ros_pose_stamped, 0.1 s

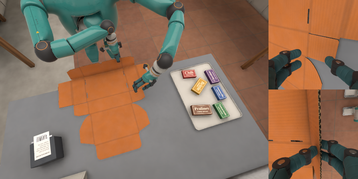R 345 115 69, 17 8 -98, -99 1 -17, 0, tips 0 1 141, 12 14 145, -12 15 144. L 579 194 76, 7 -50 -87, -4 87 -50, 43, tips 0 30 145, 12 -30 147, -12 -29 147. Base. Camera 862 90 753, -39 9 -92, 26 96 -1
right_pose: {position: {x: 0.3453, y: 0.1150, z: 0.0686}, orientation: {x: -0.703, y: 0.705, z: -0.032, w: 0.090}}
right_gripper: {position: 0.0000}
right_thumb: {thumb_x: 0.0000, thumb_y: 0.0006, thumb_z: 0.1414}
right_index: {index_x: 0.0115, index_y: 0.0139, index_z: 0.1449}
right_middle: {middle_x: -0.0115, middle_y: 0.0147, middle_z: 0.1443}
left_pose: {position: {x: 0.5789, y: 0.1943, z: 0.0762}, orientation: {x: -0.027, y: 0.966, z: -0.257, w: 0.031}}
left_gripper: {position: 0.0428}
left_thumb: {thumb_x: 0.0000, thumb_y: 0.0302, thumb_z: 0.1453}
left_index: {index_x: 0.0115, index_y: -0.0300, index_z: 0.1467}
left_middle: {middle_x: -0.0115, middle_y: -0.0294, middle_z: 0.1467}
base: {forward: 0.0000, left: 0.0000, turn_left: 0.000}

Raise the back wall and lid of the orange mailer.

right_pose: {position: {x: 0.3454, y: 0.1151, z: 0.0685}, orientation: {x: -0.703, y: 0.705, z: -0.032, w: 0.089}}
right_thumb: {thumb_x: 0.0000, thumb_y: 0.0203, thumb_z: 0.1281}
right_index: {index_x: 0.0115, index_y: -0.0052, index_z: 0.1364}
right_middle: {middle_x: -0.0115, middle_y: -0.0025, middle_z: 0.1369}
left_pose: {position: {x: 0.6014, y: 0.2003, z: 0.0832}, orientation: {x: -0.039, y: 0.942, z: -0.332, w: 0.041}}
left_gripper: {position: 0.0438}
left_thumb: {thumb_x: 0.0000, thumb_y: 0.0307, thumb_z: 0.1453}
left_index: {index_x: 0.0115, index_y: -0.0299, index_z: 0.1468}
left_middle: {middle_x: -0.0115, middle_y: -0.0298, middle_z: 0.1468}
base: {forward: 0.0001, left: -0.0002, turn_left: 0.000}
